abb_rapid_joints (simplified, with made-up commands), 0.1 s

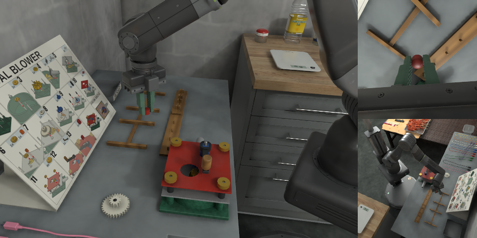R joints -24 46 78 0 57 41, 586 164 106, -1 0 -100, -29 -96 0, 18. Torso joints 472. Base. Camera 145 662 514, 46 -70 -55, -82 -57 3
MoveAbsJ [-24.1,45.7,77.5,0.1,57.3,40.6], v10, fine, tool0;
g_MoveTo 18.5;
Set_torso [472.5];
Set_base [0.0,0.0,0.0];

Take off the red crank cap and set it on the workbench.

MoveAbsJ [-24.0,50.2,79.1,0.1,50.7,45.1], v300, fine, tool0;
g_MoveTo 0.2;
Set_base [-0.1,-0.1,0.0];
